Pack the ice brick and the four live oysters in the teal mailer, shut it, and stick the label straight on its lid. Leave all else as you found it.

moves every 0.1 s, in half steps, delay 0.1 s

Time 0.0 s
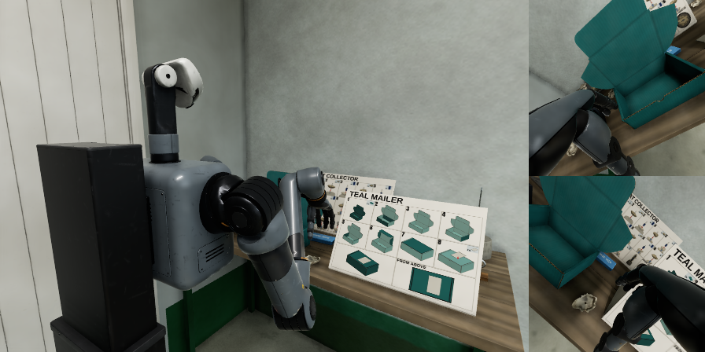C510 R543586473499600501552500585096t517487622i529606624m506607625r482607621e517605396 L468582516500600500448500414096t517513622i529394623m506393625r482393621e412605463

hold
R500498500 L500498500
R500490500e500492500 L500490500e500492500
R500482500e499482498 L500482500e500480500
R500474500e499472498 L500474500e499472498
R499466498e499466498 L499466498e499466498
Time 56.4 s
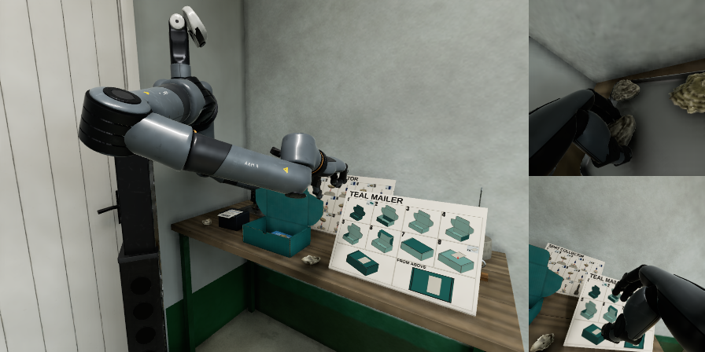C510 R544542435517585550578457546050t517514624i527580625m506580624r487541567e441497360 L489618654490599499515501401044t517485623i526426625m506423625r487460566e428544577

Lt501482497i500506498m500509497
Lt501481497i499508499m500513497r500500497
Li499507499m500514497r500500497
L500498500t500490498i499507499m500511498
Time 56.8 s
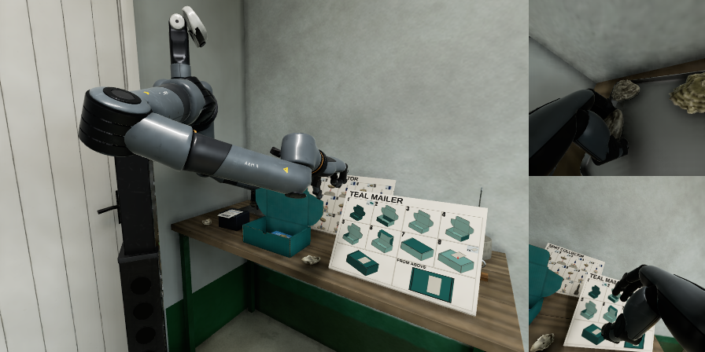C510 R544542435517585550578457546050t517514624i527580625m506580624r487541567e441497360 L489618654490599499515501401021t518469621i525433623m506431623r487460563e428544577

Lt500495499i500505500m500505500r500500497
Lt500499500
L500492500t499504502i500499501m500500502r500499497
L500476500t499505502m500498502
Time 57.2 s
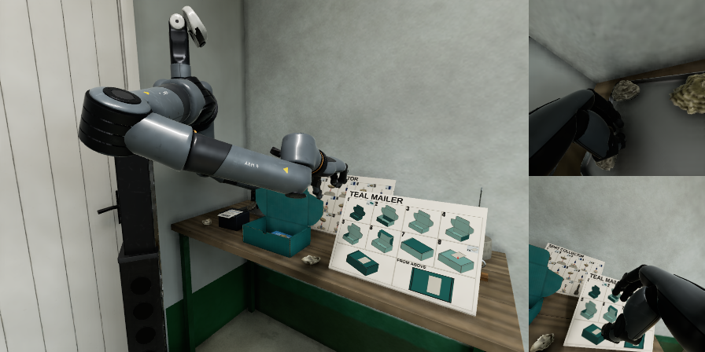C510 R544542435517585550578457546050t517514624i527580625m506580624r487541567e441497360 L489617654489599499515501401009t518463620i525439623m506438622r487460559e428544577

L500458500t499509503i500494502m500495502r500501506
L498446500r500501506
L500454500r500501506
L500480500i500499500r500499504
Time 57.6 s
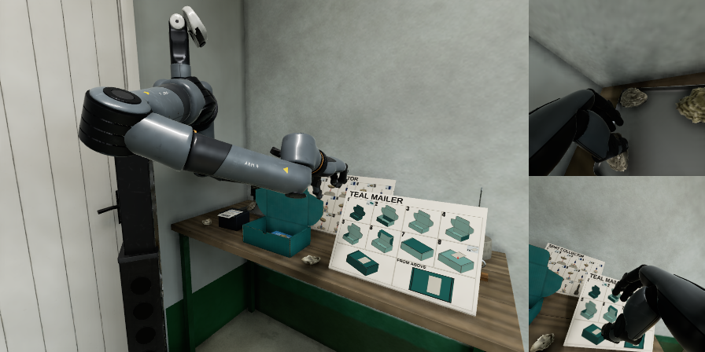C510 R544542435517585550578457546050t517514624i527580625m506580624r487541567e441497360 L489608654490599499515501401022t517472623i525433625m506433624r487460564e424544577

Lt500501500
hold
L500500500
L490492498502484500500t500506500i500495500m500495500
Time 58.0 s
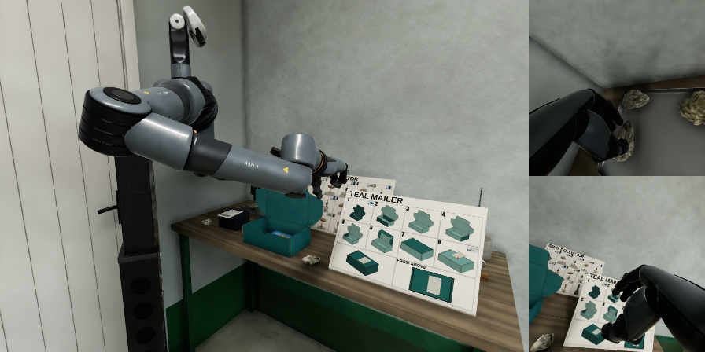C510 R544542435517585550578457546050t517514624i527580625m506580624r487541567e441497360 L489606654489599499515501401024t517473624i525433625m506433624r487459567e424544577

L476476497507456504500t500511500i501490500m500489500e518498500
L466466494509436506500t500505500i500496500m500496500
L463464492511430507500t500507500i501494500m500494500
L473474494509446504500t500509500i501491500m500491500
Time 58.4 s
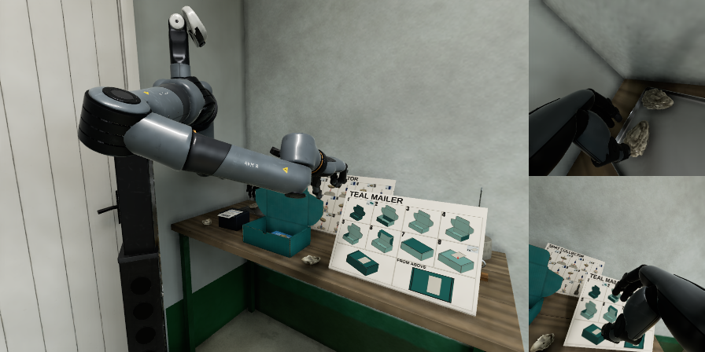C510 R543542435517585550578457546050t517514624i527580625m506580624r487541567e441497360 L483601653488599500548506413038t517481624i526426625m506426625r487459567e427544577

L488488497505474503500t500515500i501485500m500485500
L494498499t500517500i502483500m500483500
Lt500513500i501487500m500487500
hold
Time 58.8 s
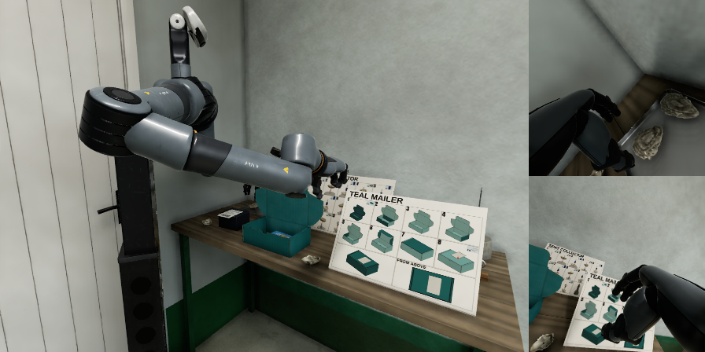C510 R544542435517585550578457546050t517514624i527580625m506580624r487541567e441497360 L480598652486599501563510423071t517497624i528409625m506409625r487459567e432543576

hold
L508530502495492497500t500498500i500502500m500502500
L514560503490486492500i500501500m500502500
L514566503490486490500t500491501i500504501m500505500r500500498
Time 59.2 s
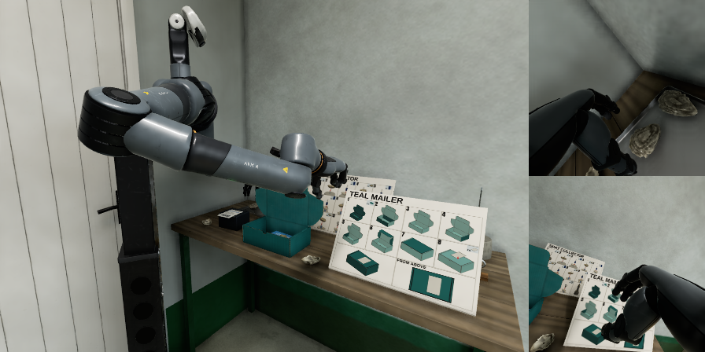C510 R543541435517585550578457546050t517514624i527580625m506580624r487541567e441497360 L481603652488599498566506426078t517501624i528406625m506406625r487459567e434543577

L510560502494488492500t500497500i500503500r500501500
L506552499497492497500t500497500m500504500
L502542498i500501499r500500501
L500522500500500498500i500502500m500502500
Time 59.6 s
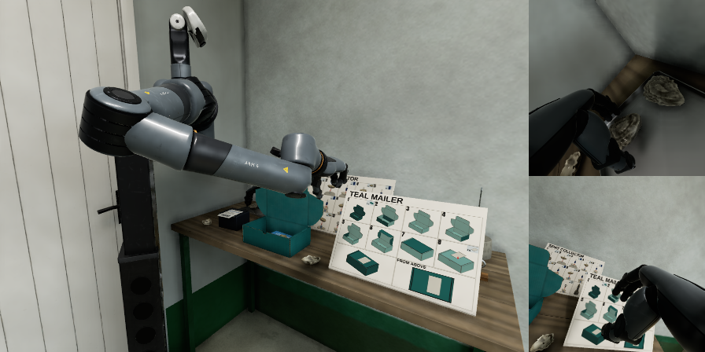C510 R544542435517585550578457546050t517514624i527580625m506580624r487541567e441497360 L483616653492599492572500431069t517496624i528409625m506410625r487460567e445539577

Lt500496500i500501500m500503500r500500499
Lt500500499i500502500m500501500r500501500
L498500502t500497500m500502500r500500499
Lt500491500i500506500m500506499r500499498
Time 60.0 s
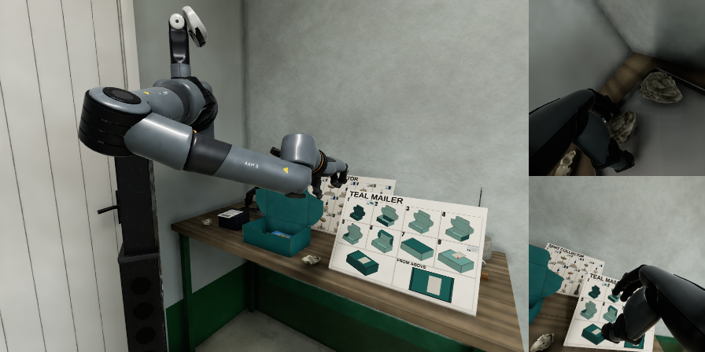C510 R544542435517585550578457546050t517514624i527580625m506580624r487541567e441497360 L483618653493599492572500431065t517494624i527411625m506412625r487460566e447538577

Lt500496500i500503500m500505500r500499500
Lt500492500i499508500m500509500r500500501
L500500500t500490500i499511500m500512501
Lt500490500i499511500m500512500
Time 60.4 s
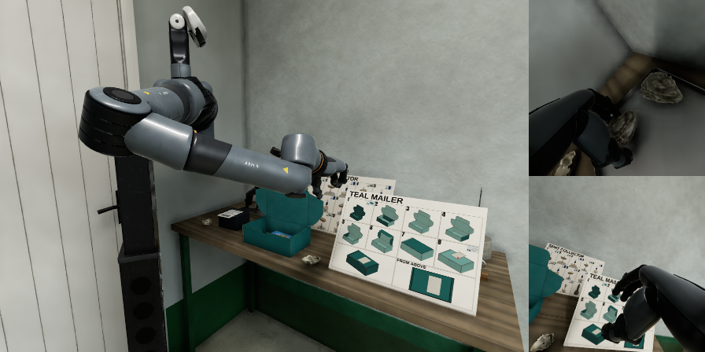C510 R544542435517585550578457546050t517514624i527580625m506580624r487541567e441497360 L483618653493599492572500431051t517487624i527418625m506420625r487460566e446538577

Lt500503500i499512500m500499500
Lt500497499i500501499m500504498
Lt501488498i500502499m500507497r500500497
Lt502478496i500503498m500510497
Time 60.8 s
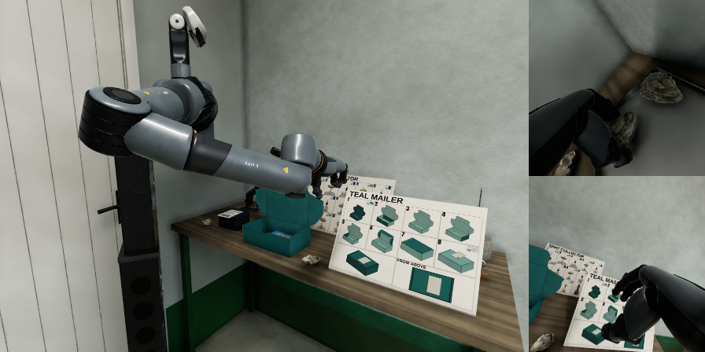C510 R544542435517585550578457546050t517514624i527580625m506580624r487541567e441497360 L483618653493599492572500431045t517486624i526427625m506422625r487460566e446538577

Li500505499m500510498r500500497
Lt500482497i499508499m500513498r500500497
Lt500489498i499511499m500511498r500500497
Lt499495500i499508499m500507499r500500497
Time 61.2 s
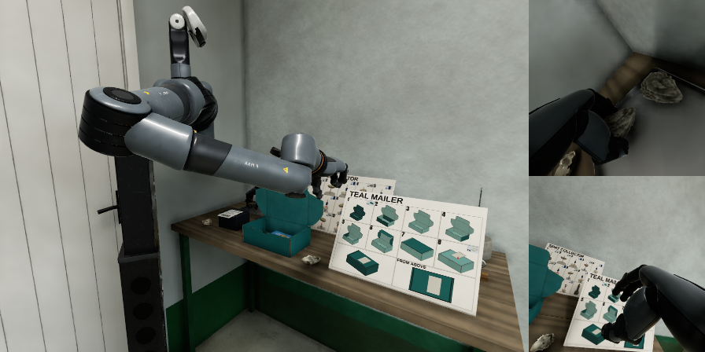C510 R544542435517585550578457546050t517514624i527580625m506580624r487541567e441497360 L483618653493599492572500431028t518474622i526429624m506429624r487460562e447538577

L500498500t500494499r500500497
Lt500492498
L500496500t500489498i500505500m500505499r500499497
L500482500
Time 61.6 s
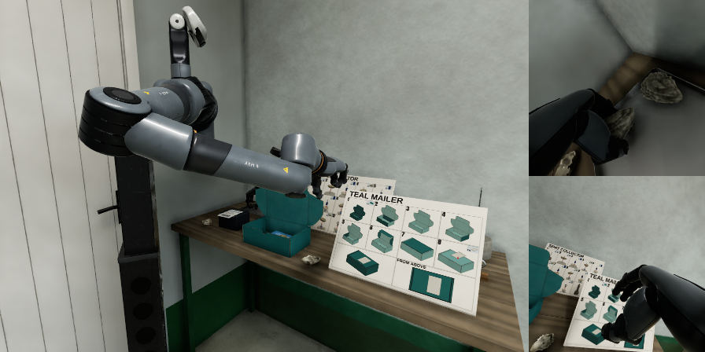C510 R544542435517585550578457546050t517514624i527580625m506580624r487541567e441497360 L483618653493599492572500431024t517473622i525433623m506433624r487459559e446538577

L500466500
L498452500t501490498i500507499m500506499r500499499
L498448500
L500466500t501488497i500508498r500499499
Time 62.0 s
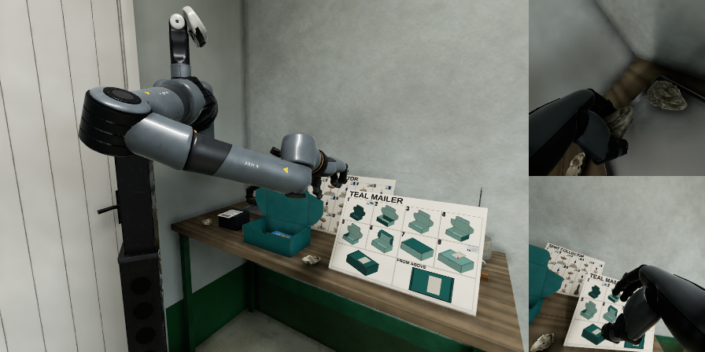C510 R544542435517585550578457546050t517514624i527580625m506580624r487541567e441497360 L483609653493599493572500430023t517473623i525433624m506434624r487458557e442540577

L500488500
Lt501489498
L502500500t501490498i500506499m500504498
hold
